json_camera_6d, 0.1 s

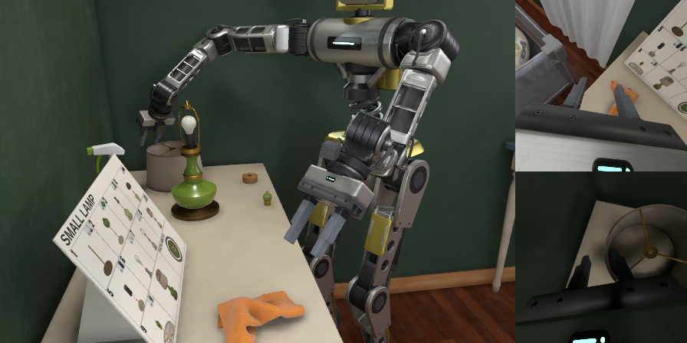R -371 -103 1472, -40 67 62, 77 -12 63, 40. L 76 113 691, -52 85 -14, -62 -26 74, 50. Base. Camera 570, -2 -94 -34
{"right": {"position": [-0.371, -0.103, 1.472], "rotation": [-0.498, -0.731, 0.466, 0.767, -0.121, 0.631], "gripper": 0.040}, "left": {"position": [0.076, 0.113, 0.691], "rotation": [-0.587, -0.469, -0.660, -0.624, -0.256, 0.738], "gripper": 0.050}, "base": [0.000, 0.000, 0.000]}

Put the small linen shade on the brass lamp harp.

{"right": {"position": [-0.372, -0.083, 1.478], "rotation": [-0.495, -0.732, 0.469, 0.766, -0.112, 0.633], "gripper": 0.040}, "left": {"position": [0.076, 0.113, 0.691], "rotation": [-0.587, -0.469, -0.660, -0.624, -0.256, 0.738], "gripper": 0.050}, "base": [0.000, 0.000, 0.000]}
